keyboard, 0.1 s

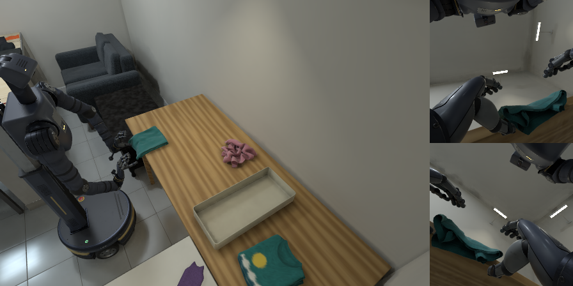R -539 1118 1011, 80 -31 51, -26 -95 -17, 83, tips 14 -2 124, 21 96 126, 4 96 125, -12 96 122, -27 93 108. L -592 1090 1158, 96 -24 -16, 26 95 16, 85, tips 15 3 124, 21 -97 126, 4 -97 125, -13 -98 122, -28 -96 107. Base. Camera 1896, 0 69 72, 100 0 0

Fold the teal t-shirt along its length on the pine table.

R> x1 L> a1 r1 s1
